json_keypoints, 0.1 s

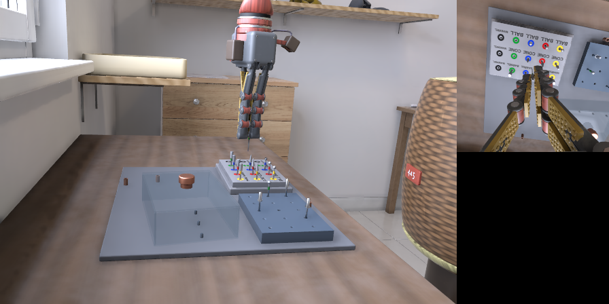R 530 -6 117, 1 1 -100, -44 90 0, 4. Camera 546 726 251, 2 -97 -24, -100 -4 6
{"arm": {"points": [529.5, -6.9, 237.3, 535.5, -16.8, 117.3, 525.0, 4.7, 117.4]}}

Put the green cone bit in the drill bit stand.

{"arm": {"points": [532.6, -43.4, 220.9, 536.1, -52.0, 100.9, 527.4, -34.0, 101.0]}}
